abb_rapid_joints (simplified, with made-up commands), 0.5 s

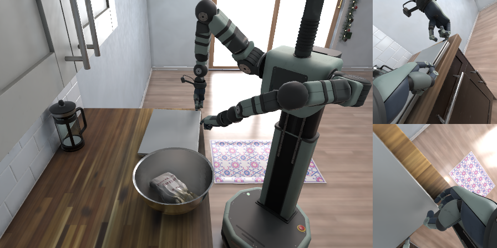R joints 148 26 -64 142 -30 -4 75, 239 -385 32, 57 49 -66, -50 -43 -76, 14, tips 14 22 90, 14 61 93, 5 37 62, -8 34 56. L joints 103 -14 57 101 8 16 -59, 298 -242 6, -8 -22 -97, -20 96 -20, 0, tips 28 -66 79, 25 -96 100, 4 -34 54, -8 -31 50. Torso joints 777. Camera 1113 426 734, -59 -59 -55, -71 70 0
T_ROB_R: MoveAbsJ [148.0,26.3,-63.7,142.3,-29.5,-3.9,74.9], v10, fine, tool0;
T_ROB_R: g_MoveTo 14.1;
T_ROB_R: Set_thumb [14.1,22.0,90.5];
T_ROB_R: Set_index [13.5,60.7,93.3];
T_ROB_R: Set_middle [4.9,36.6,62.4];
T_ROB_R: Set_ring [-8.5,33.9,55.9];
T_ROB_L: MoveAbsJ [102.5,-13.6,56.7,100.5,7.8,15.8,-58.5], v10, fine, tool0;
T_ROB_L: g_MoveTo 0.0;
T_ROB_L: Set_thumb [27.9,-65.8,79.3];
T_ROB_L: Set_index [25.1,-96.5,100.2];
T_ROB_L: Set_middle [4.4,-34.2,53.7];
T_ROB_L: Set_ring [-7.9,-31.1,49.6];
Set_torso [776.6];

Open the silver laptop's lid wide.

T_ROB_R: MoveAbsJ [149.2,24.4,-64.3,142.6,-29.9,-5.8,75.7], v20, fine, tool0;
T_ROB_R: g_MoveTo 0.0;
T_ROB_R: Set_thumb [14.0,22.1,90.5];
T_ROB_R: Set_index [15.3,49.4,88.5];
T_ROB_R: Set_middle [4.8,36.7,62.4];
T_ROB_R: Set_ring [-8.4,33.9,56.0];
T_ROB_L: MoveAbsJ [102.3,-15.4,56.3,98.4,10.9,14.3,-56.7], v20, fine, tool0;
T_ROB_L: Set_thumb [28.0,-66.4,78.8];
T_ROB_L: Set_index [17.0,-75.8,105.8];
T_ROB_L: Set_middle [4.4,-34.2,53.6];
T_ROB_L: Set_ring [-7.9,-31.2,49.5];
